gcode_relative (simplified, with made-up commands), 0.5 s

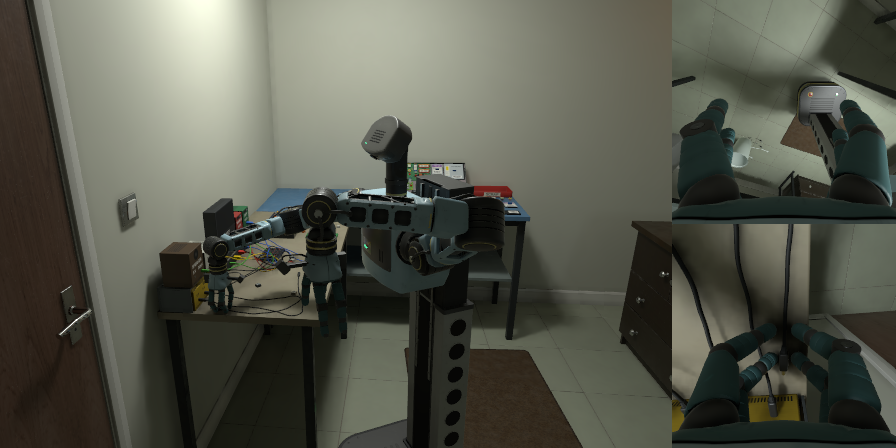R 547 -350 815, -1 1 -100, 51 86 0, 15, tips 19 -15 131, 19 16 131, -19 16 131, -19 -16 131. L 413 359 1130, 0 0 -100, -1 -100 0, 112, tips 19 66 131, 19 -66 131, -19 -66 131, -19 66 131. Base. Camera 678 1172 1600, -32 -89 -31, -94 35 -1

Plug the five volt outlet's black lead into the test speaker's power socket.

T1 G91 G1 X0.0 Y0.0 Z0.0 A0.0 B0.0 C0.0 S0.0
T1 M100 (thumb) 0.0 12.7 -5.7
T1 M100 (index) 0.0 -19.0 -9.2
T1 M100 (middle) 0.0 -18.0 -8.7
T1 M100 (ring) 0.0 18.2 -8.6
